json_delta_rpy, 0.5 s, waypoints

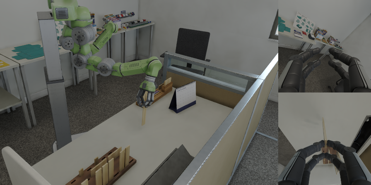R 344 -534 206, -34 -24 -91, 49 -87 5, 0, tips 19 -5 146, 18 11 147, -18 5 145, -18 -5 145. L 422 481 451, 11 98 -15, 82 0 58, 20, tips 19 18 147, 18 -18 147, -18 -18 147, -18 18 147. Base. Camera -163 -1591 939, 36 80 -48, 92 -39 4

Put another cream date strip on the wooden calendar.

{"right": {"position": {"x": 118.0, "y": 159.8, "z": 8.3}, "rotation": {"roll": 0.7, "pitch": 0.2, "yaw": 0.0}, "thumb": {"thumb_x": 0.0, "thumb_y": 18.2, "thumb_z": -10.3}, "index": {"index_x": 0.0, "index_y": -27.4, "index_z": -14.6}, "middle": {"middle_x": 0.0, "middle_y": -22.5, "middle_z": -13.6}, "ring": {"ring_x": 0.0, "ring_y": 22.5, "ring_z": -13.6}}, "left": {"position": {"x": 0.0, "y": 0.2, "z": -0.1}, "rotation": {"roll": 0.0, "pitch": 0.1, "yaw": 0.0}, "index": {"index_x": 0.0, "index_y": -0.2, "index_z": -0.2}, "middle": {"middle_x": 0.0, "middle_y": -0.5, "middle_z": 0.4}, "ring": {"ring_x": 0.0, "ring_y": 0.6, "ring_z": 0.4}}, "base": {"forward": -0.2, "left": -0.1, "turn_left": 0.0}}
